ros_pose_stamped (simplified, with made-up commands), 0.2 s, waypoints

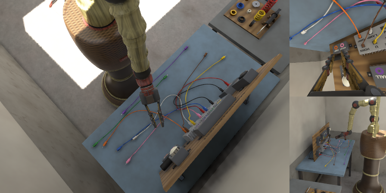R 610 -46 169, 83 -21 -52, 33 94 14, 24. Base. Camera 679 -134 1046, -25 12 -96, 55 83 -4
pose: {position: {x: 0.6097, y: -0.0455, z: 0.1689}, orientation: {x: 0.178, y: 0.853, z: -0.023, w: 0.491}}
gripper: {position: 0.0242}
base: {forward: 0.0000, left: 0.0000, turn_left: 0.000}

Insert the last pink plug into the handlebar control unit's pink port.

pose: {position: {x: 0.6229, y: -0.0986, z: 0.1563}, orientation: {x: 0.268, y: 0.837, z: -0.048, w: 0.476}}
